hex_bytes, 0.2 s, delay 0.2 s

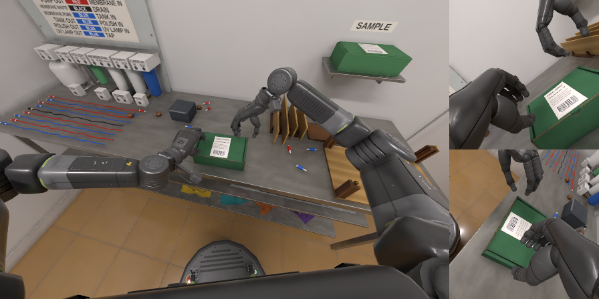R 85 411 413, 12 99 -10, -97 14 21, 45, tips 15 17 124, 21 77 125, 4 77 126, -13 77 121, -27 80 109. L -92 430 379, 20 81 55, -30 59 -75, 31, tips 15 -23 124, 21 -69 125, 4 -70 125, -13 -70 122, -27 -72 109. Base. Head -5 48. Camera 579, 0 77 64, 100 0 0

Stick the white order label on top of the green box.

80B7CE7E68008008008858008008008008008008008008008008008008008008007DC7F97C67ED819815ACF800800800800800800800800800800800800800800800800800800800800
